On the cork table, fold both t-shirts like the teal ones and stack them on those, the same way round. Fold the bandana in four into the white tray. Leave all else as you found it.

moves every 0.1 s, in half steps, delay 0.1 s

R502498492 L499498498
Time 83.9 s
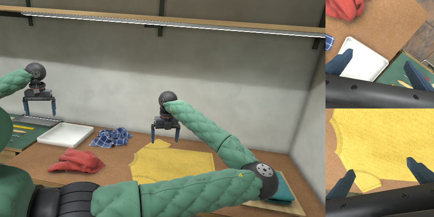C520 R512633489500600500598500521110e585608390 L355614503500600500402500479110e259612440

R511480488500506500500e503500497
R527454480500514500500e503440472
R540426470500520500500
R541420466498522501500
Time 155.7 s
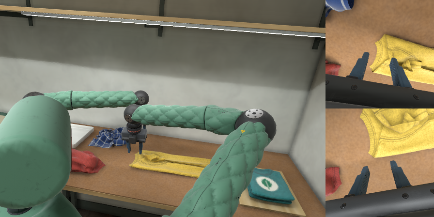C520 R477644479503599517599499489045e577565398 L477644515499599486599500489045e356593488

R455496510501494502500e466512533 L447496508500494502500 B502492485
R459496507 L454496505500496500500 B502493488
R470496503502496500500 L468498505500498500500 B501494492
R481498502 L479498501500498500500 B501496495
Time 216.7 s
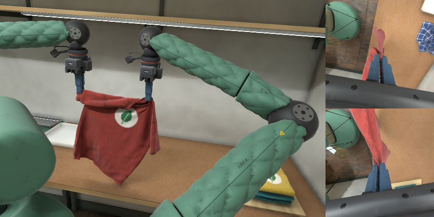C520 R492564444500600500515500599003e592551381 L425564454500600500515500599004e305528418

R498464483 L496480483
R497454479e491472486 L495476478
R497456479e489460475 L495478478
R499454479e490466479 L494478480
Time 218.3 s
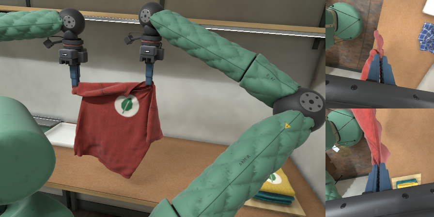C520 R492547436500600500515500599003e589541373 L424555446500600500516500599004e304525414

B504491462
B506488448
B507486437
B507484433
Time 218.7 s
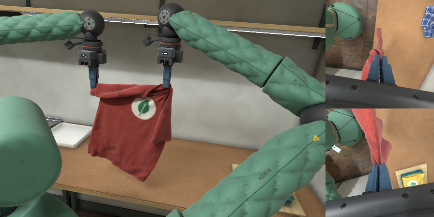C520 R511547429500600500527500596003e598541357 L445555447500600500528500596004e319525427

B507484431
B507485434
B506487442
B505489456
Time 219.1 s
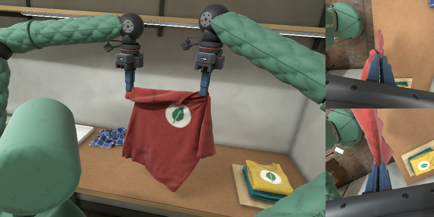C520 R539547411500600500545500589003e611541325 L478555443500600500545500589004e350525447

B504493472
hold
hold
hold
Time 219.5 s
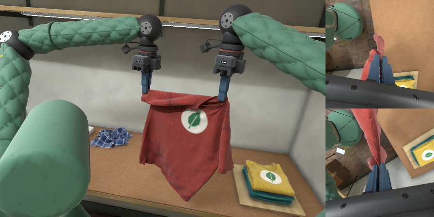C520 R548547405500600500551500586003e614541310 L489555440500600500551500586004e365525455

hold
hold
hold
hold
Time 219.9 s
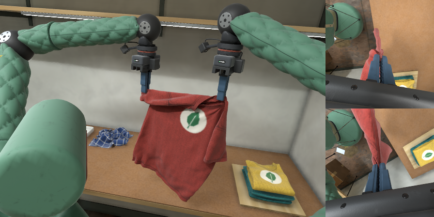C520 R548547405500600500551500586003e615541310 L489555440500600500551500586004e366525455

hold
hold
hold
hold
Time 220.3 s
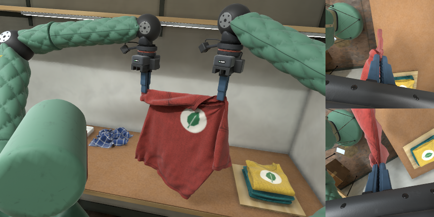C520 R548547405500600500551500586003e614541310 L488555440500600500551500586004e366525455

hold
hold
hold
hold
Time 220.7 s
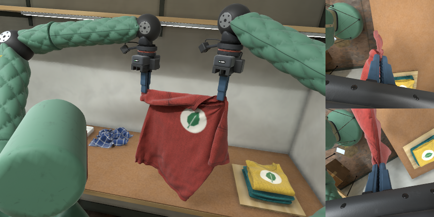C520 R548547405500600500551500586003e614541310 L489555440500600500551500586004e366525455

hold
hold
hold
hold
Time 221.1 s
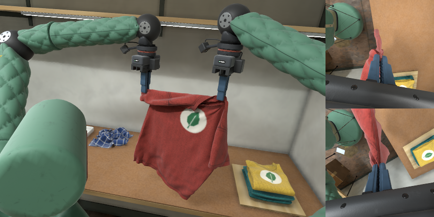C520 R548547405500600500551500586003e614541310 L489555440500600500551500586004e366525455

hold
hold
hold
hold
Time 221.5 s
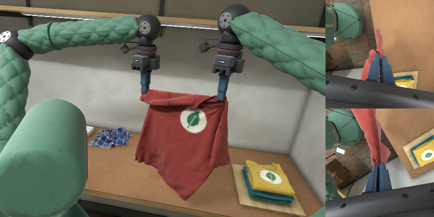C520 R548547405500600500551500586003e614541310 L489555440500600500551500586004e366525455

hold
hold
hold
hold
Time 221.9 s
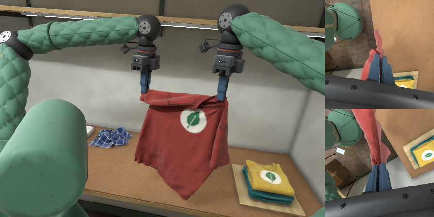C520 R548547405500600500551500586003e614541310 L489555440500600500551500586004e366525455

hold
hold
hold
hold
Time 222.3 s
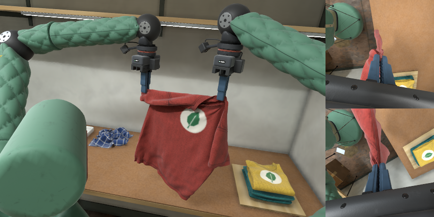C520 R548547405500600500551500586003e614541310 L489555440500600500551500586004e366525455

hold
hold
hold
hold
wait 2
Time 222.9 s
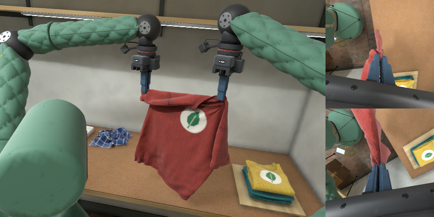C520 R548547405500600500551500586003e614541310 L489555440500600500551500586004e366525455

hold
hold
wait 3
R503496505502508500500 L512502511504508493500
R510496511506514499500 L527506523508514483500
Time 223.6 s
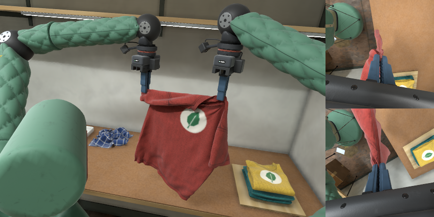C520 R548547405500600500551500586003e614541310 L489555440500600500552500586004e366525455

R513496515506518499500 L536510531509518480500
R511496513506518499500 L534508531509518480500e505522522
R511494513506518499500 L534508531509518480500e504522519
R512494511506518499500 L532506528511516480500
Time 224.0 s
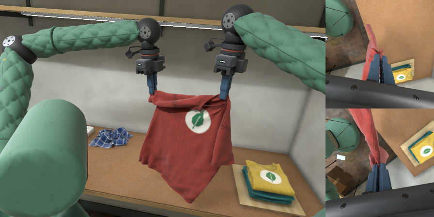C520 R551546408500600505562496578003e615541309 L497558447515599505561487578004e366529459

R511494513508518500500 L533506526511516480500
R511494515508518500500 L534506529509518480500
R511494513506518499500 L534506529509518480500
R511494513506518499500e498496501 L532506528509518480500e503528523
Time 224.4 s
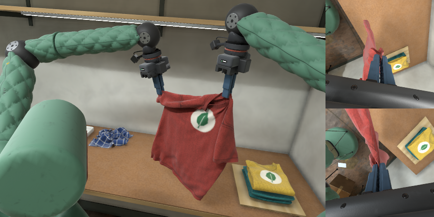C520 R554546411501600510572493569003e615541308 L504560453530595509568472568004e366534462

R511494513506518499500e498496500 L531506526509518480500e501526521
R510494511506518499500e500498502 L533504526509516480500
R510496509506520501500e499502504 L545504529510518484500
R508496508505524503500e500502502 L554502531509520488500
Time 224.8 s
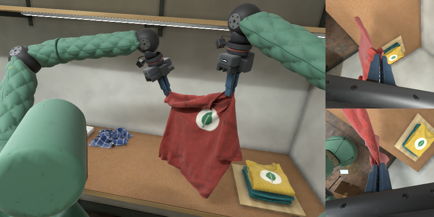C520 R557545414502599513580490559003e614540307 L512561459544589510571459557004e365539466

R509498506503524505500e500500502 L559502530509522490500
R507498504503522503500 L557502530509522490500
R506496501503522503500 L555500529511520490500
R504496501503522503500 L551500528509518490500
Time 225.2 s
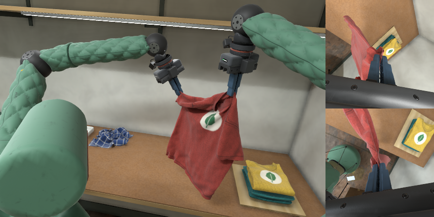C520 R559545416502599516589491544003e614539305 L525563466551585508576450543004e373543471

R502496500501514502500 L533498518506512493500e529516515
hold
hold
hold
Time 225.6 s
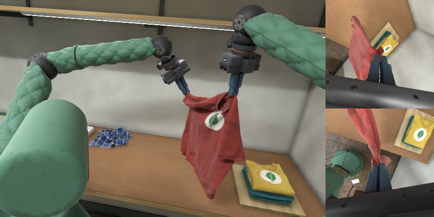C520 R560545416502599516593492537003e614539305 L531563469555583507577446535004e378545473

hold
hold
L500498500
R500498500 L502498500
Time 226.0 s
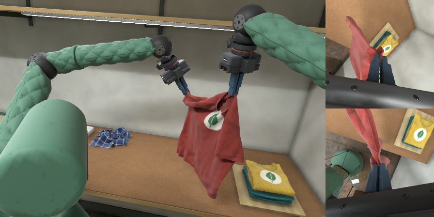C520 R560545416502599516593492537003e614539304 L531563469555583507576446535004e378546473

hold
hold
hold
hold
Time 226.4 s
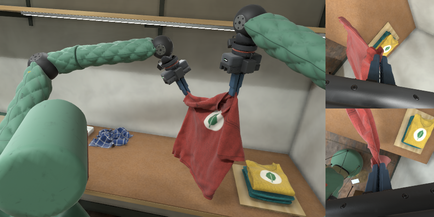C520 R561545416502599516593492537003e614540304 L532563469555583507577446535004e378546473

R500498500502512500500 L520500511503510495500
R503498503503520503500 L545500525508518492500
R507498506503524503500 L558504534509520490500e552528523
R509498506503524503500 L558500532509522490500e551526520
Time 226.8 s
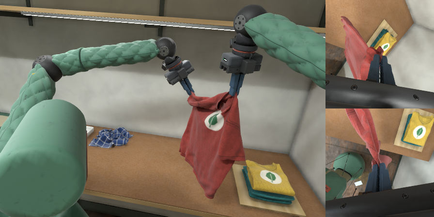C520 R561546417502598518596493528003e614540304 L538563473558581505577442527004e382548475

R507496504503524503500 L555498529509522490500
R506494501505524503500 L555498529509520490500
R505496503505524505500e498496500 L557500530511520488500
R505496505503522505500 L555500529511520490500
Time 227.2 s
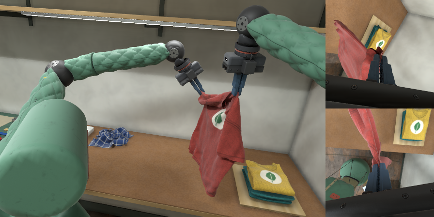C520 R564546418503598520599495510003e614539303 L551564480564577500576436511004e392553479

R503496507501522502500 L556498523508520494500
R500498510501522502500 L557498518505520495500e574524509
R499498512501520504500 L558496514505518497500
R497498512501520504500 L558496516507518497500
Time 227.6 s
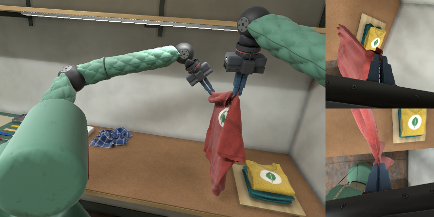C520 R565546420503598521600498494003e613537302 L563564485567574494574433497004e403558481

R497498514501520504500 L558496514507518497500
R497498514501520504500 L558496514507518497500
R497498514501520504500 L556498515504518499500e581520495
R497498512501520504500 L556496515504518499500
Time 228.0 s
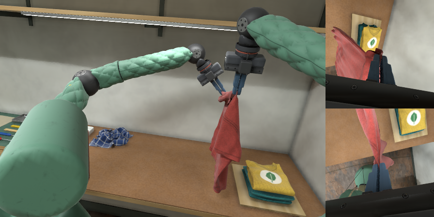C520 R565546423503598521598501480003e612536304 L577564488566574488572433484004e418562481

R499498512501520504500 L556496513507518497500
R500496510501520502500e492492515 L553498512507516497500
R496496507 L533498508504510499500
R494496501500504500500
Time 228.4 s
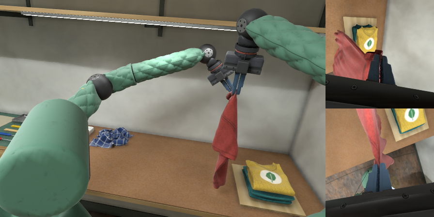C520 R566546426503598521594504466003e611535305 L589564491565574483569433472004e434564479

hold
hold
hold
hold
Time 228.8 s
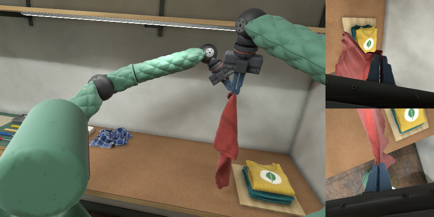C520 R565546426503598521594504466003e610534305 L589564491565574483569433472004e435565479

hold
L498496500
hold
hold
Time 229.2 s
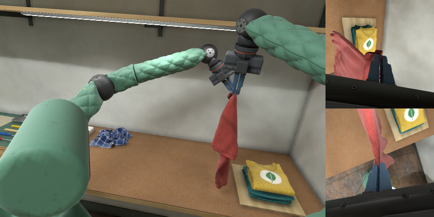C520 R566546426503598521594504466003e610534305 L590564491565574483569433472004e436565478

hold
L496496499
hold
hold
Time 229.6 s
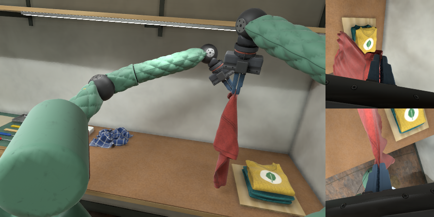C520 R566546426503598521594504466003e610534305 L589564491565574483569433472004e436565478

hold
hold
R496496499
hold
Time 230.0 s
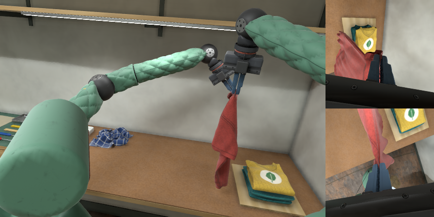C520 R566546426503598521594504466003e610534305 L589564491565574483569433472004e436565478

hold
hold
hold
hold
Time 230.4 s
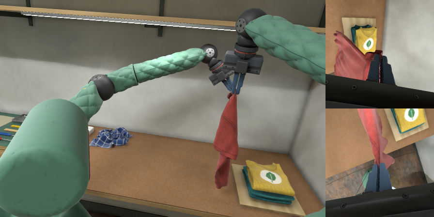C520 R566546426503598521594504466003e610534305 L589564491565574483569433472004e436565478

hold
hold
hold
hold
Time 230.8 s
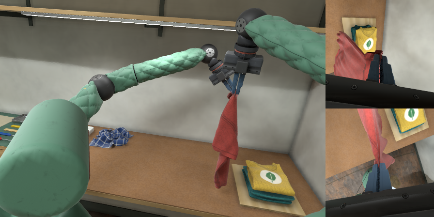C520 R566546426503598521594504466003e610534305 L589564491565574483569433472004e436565478

hold
hold
hold
hold
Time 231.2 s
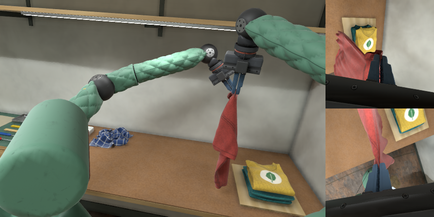C520 R566546426503598521594504466003e610534305 L589564491565574483569433472004e436565478

hold
hold
hold
hold
hold
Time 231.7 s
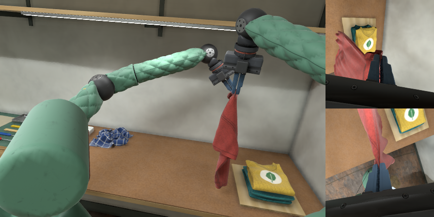C520 R566546426503598521594504466003e610534305 L589564491565574483569433472004e436565478

hold
R477510511 L481508510502498500500
R458524523498502501500 L464518522506498501500
R445532532496502501500e488492551 L454524530508498502500e470514514
R447530533496502501500e487492548 L454524530508498502500e471510512
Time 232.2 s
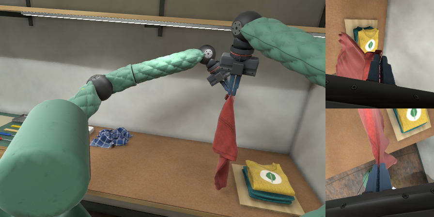C520 R562549428503598520594504465003e609533308 L586566493565575485569434471004e432566480

R450528527e487494548 L457524525508498502500e473512510
R453528524498502501500e489498549 L460524523508498502500
R453536526498502500500e488496551 L460528521508498502500
R453542526499502498500e488498551 L460534523508498502500
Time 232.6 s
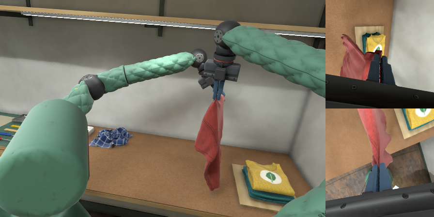C520 R552556435503598517593504464003e606531316 L578572499564576490571437469004e423566482

R453544524499502496500e486498550 L459538525506498501500
R453544524497502497500e486500552 L460536523506500501500
R453544524497502497500e483500554 L460534521507500504500
R455544524499502498500e483500554 L460534521507498504500
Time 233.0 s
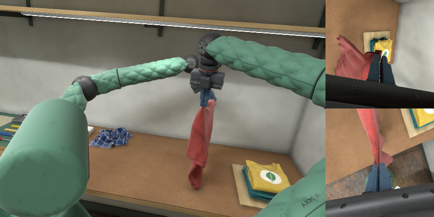C520 R542566440505599515593501463003e603529324 L570580505563577494572439466004e414569485

R456542522499502498500 L460536521508498502500
R456542522499502498500 L460534521506500501500
R454546522497502495500 L462536522506500501500
R456544522e477500556 L462536522506500501500
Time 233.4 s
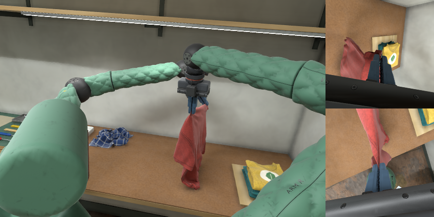C520 R533576446507599514592498462003e599528333 L562588509562579499573442464004e406573487

R456542522499502498500 L462536522508500502500
R458542523499502498500 L462534520507498504500
R458546523499502496500 L462536520505498503500e476518505
R458546523499502496500 L462536520506500501500
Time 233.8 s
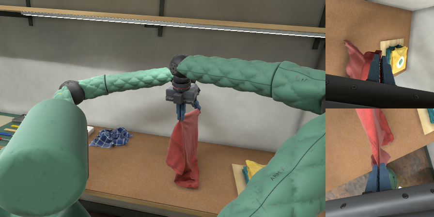C520 R524586451510599512592495460003e594527343 L554597515560580503574445461004e398577489

R456544521499502498500e470506559 L462534520508500502500
R456542522499502498500 L462536522508498502500
R458542521499502498500 L464534520506498501500
R458546523497502497500 L462536520505500503500
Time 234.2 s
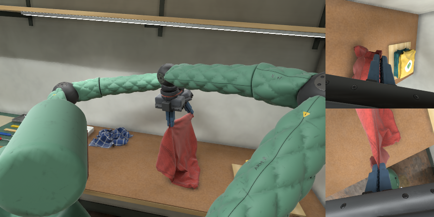C520 R515596457513599510591492459003e587526353 L546605519559580507575448459004e391579489

R460544523 L464536520507500504500e481520504
R460542521499502498500 L466534521508500502500e479520503
R459544519499502496500 L464534520508498502500e477520503
R457540519497502493500 L461534518507498504500e479524503
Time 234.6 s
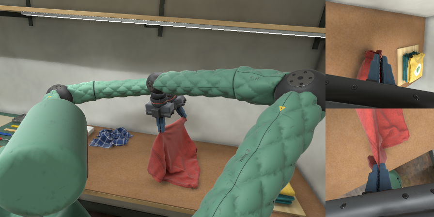C520 R506606462515599508590490458003e581528365 L538613525558581511576451457004e384583489

R456542521497502493500 L461536518507498504500e479520501
R456542522497502495500e450518562 L460538521507500504500
R458542523497502495500e450518562 L462538520507500504500
R458540523497502495500e448520562 L462536520507498504500
